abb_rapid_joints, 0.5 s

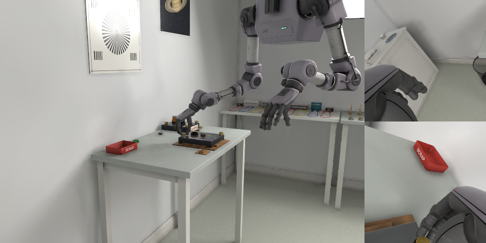R joints -16 10 92 -1 -41 20, 374 -356 59, -1 1 -100, 97 -22 -1, 16, tips 15 31 125, 22 61 125, 5 62 126, -12 43 56, -28 40 51. L joints -30 3 133 1 -66 3, 309 280 215, 0 0 -100, -100 0 0, 96, tips 15 12 123, 26 -105 124, 5 -107 125, -16 -106 122, -40 -102 103. Torso joints 677. Base. Camera 1091 1107 434, -43 -88 -19, -90 44 0
T_ROB_R: MoveAbsJ [-16.3,10.5,92.4,-1.0,-40.9,19.8], vmax, fine, tool0;
T_ROB_R: g_MoveTo 16.1;
T_ROB_R: Set_thumb [15.4,30.6,124.6];
T_ROB_R: Set_index [21.7,61.4,125.0];
T_ROB_R: Set_middle [5.0,62.0,125.6];
T_ROB_R: Set_ring [-11.8,42.6,55.8];
T_ROB_R: Set_little [-27.8,40.5,51.1];
T_ROB_L: MoveAbsJ [-29.8,3.5,133.2,1.5,-66.3,2.6], vmax, fine, tool0;
T_ROB_L: g_MoveTo 96.0;
T_ROB_L: Set_thumb [15.0,12.1,123.0];
T_ROB_L: Set_index [25.9,-105.4,124.4];
T_ROB_L: Set_middle [5.0,-106.7,125.0];
T_ROB_L: Set_ring [-16.1,-106.2,121.7];
T_ROB_L: Set_little [-39.7,-102.0,103.2];
Set_torso [677.2];
Set_base [0.0,0.0,0.0];

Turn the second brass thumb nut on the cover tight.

T_ROB_R: MoveAbsJ [-5.6,-1.4,78.7,-40.6,-68.3,89.3], vmax, fine, tool0;
T_ROB_R: g_MoveTo 1.4;
T_ROB_R: Set_thumb [16.1,41.7,121.4];
T_ROB_R: Set_index [21.7,57.3,123.8];
T_ROB_R: Set_middle [5.0,56.1,123.1];
T_ROB_R: Set_ring [-11.6,42.6,55.7];
T_ROB_R: Set_little [-27.6,40.6,51.1];
T_ROB_L: MoveAbsJ [-29.8,3.4,133.1,1.5,-66.3,2.5], vmax, fine, tool0;
T_ROB_L: Set_thumb [15.0,12.0,123.1];
T_ROB_L: Set_middle [5.0,-106.5,125.1];
T_ROB_L: Set_ring [-16.1,-106.3,121.7];
